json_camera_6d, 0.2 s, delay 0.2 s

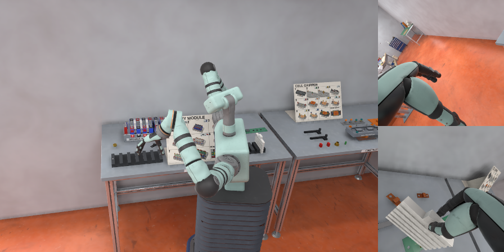R 278 -112 2334, -3 85 52, 71 -35 62, 3, tips 14 28 105, 14 50 106, 6 38 53. L -163 114 1395, -4 85 52, 100 6 -2, 81, tips 13 10 103, 18 -89 104, 3 -90 105. Base. Camera 1287, 4 -85 -52
{"right": {"position": [0.278, -0.112, 2.334], "rotation": [-0.708, -0.387, 0.591, 0.706, -0.350, 0.616], "gripper": 0.003, "thumb": [0.014, 0.028, 0.105], "index": [0.014, 0.050, 0.106], "middle": [0.006, 0.038, 0.053]}, "left": {"position": [-0.163, 0.114, 1.395], "rotation": [0.044, -0.515, 0.856, 0.998, 0.059, -0.015], "gripper": 0.081, "thumb": [0.013, 0.010, 0.103], "index": [0.018, -0.089, 0.104], "middle": [0.003, -0.090, 0.105]}, "base": [0.000, 0.000, 0.000]}

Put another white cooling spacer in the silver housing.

{"right": {"position": [0.197, -0.119, 2.314], "rotation": [-0.872, -0.279, 0.402, 0.488, -0.441, 0.753], "gripper": 0.001, "thumb": [0.016, 0.043, 0.099], "index": [0.015, 0.035, 0.101], "middle": [0.006, 0.038, 0.053]}, "left": {"position": [-0.164, 0.115, 1.395], "rotation": [0.044, -0.516, 0.855, 0.998, 0.058, -0.016], "gripper": 0.081, "thumb": [0.013, 0.010, 0.103], "index": [0.018, -0.089, 0.104], "middle": [0.003, -0.090, 0.105]}, "base": [0.000, 0.000, 0.000]}
